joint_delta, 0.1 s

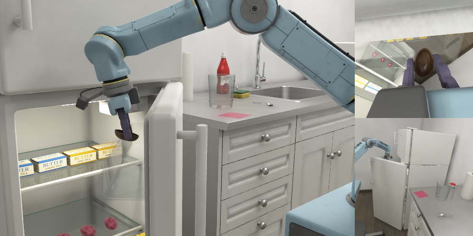R joints -44 46 2 65 -32 98 142, 479 419 94, -14 -17 -98, -82 58 2, 36. Torso joints 507. Base. Camera -284 911 309, 75 -63 -20, -64 -77 0

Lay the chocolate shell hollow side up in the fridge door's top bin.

R502500500512514481517498 B500500500
